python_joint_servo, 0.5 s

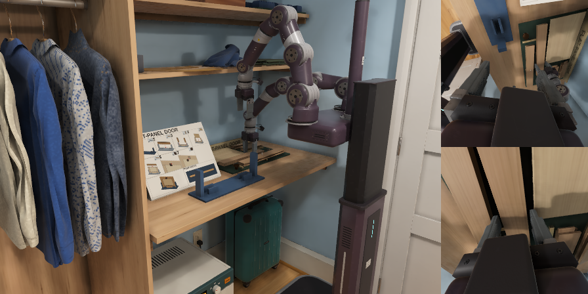R joints -12 82 5 50 0 43 -77, 575 -78 924, -1 -1 -100, 100 0 -1, 59. L joints 3 11 5 126 17 32 52, 394 170 1220, 13 -15 -98, 92 -36 18, 94. Torso joints 908. Base. Camera -711 1386 1514, 70 -66 -28, -69 -72 -1
right.servo_j([-0.214, 1.439, 0.085, 0.874, -0.005, 0.751, -1.350])
right.gripper.move(0.059)
left.servo_j([0.046, 0.192, 0.086, 2.194, 0.297, 0.563, 0.903])
left.gripper.move(0.094)
torso.move(0.908)
base.move(0.000, 0.000, 0.000)

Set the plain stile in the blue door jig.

right.servo_j([-0.214, 1.456, 0.081, 0.859, -0.005, 0.753, -1.350])
right.gripper.move(0.010)
left.servo_j([0.046, 0.193, 0.086, 2.193, 0.297, 0.564, 0.904])
